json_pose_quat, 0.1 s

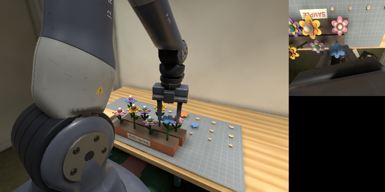R 386 -45 151, 0 0 -100, 26 -97 0, 52. Base. Camera -31 -192 421, 79 47 -39, 50 -86 -1
{"arm": {"position": [0.386, -0.045, 0.151], "rotation": [0.001, -0.992, -0.129, 0.001], "gripper": 0.052}, "base": [0.000, 0.000, 0.000]}

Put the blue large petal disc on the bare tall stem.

{"arm": {"position": [0.386, -0.044, 0.151], "gripper": 0.067}}
